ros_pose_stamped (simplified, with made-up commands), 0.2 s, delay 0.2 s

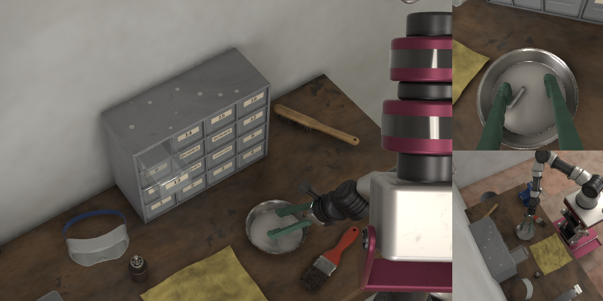R 518 -92 46, 54 39 -75, 59 -81 0, 54. Camera -264 580 1702, 51 -33 -80, -56 -83 -1
pose: {position: {x: 0.5179, y: -0.0916, z: 0.0458}, orientation: {x: -0.889, y: -0.287, z: -0.339, w: 0.111}}
gripper: {position: 0.0541}

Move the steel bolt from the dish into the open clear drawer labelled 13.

pose: {position: {x: 0.5109, y: -0.0859, z: 0.0482}, orientation: {x: -0.831, y: -0.407, z: -0.339, w: 0.169}}
